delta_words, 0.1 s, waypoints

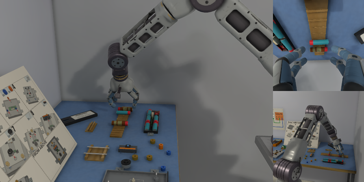R -54 434 1139, 6 89 45, -99 0 13, 70, tips 18 -43 147, 18 43 146, -18 42 146, -18 -42 147. Base. Camera 492, 0 32 95, 100 0 0

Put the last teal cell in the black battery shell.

R left 3 down 4 away 2 tipaway 1 ccw 1 close 1t500500500i500500500m500500500r500500500 B500500500
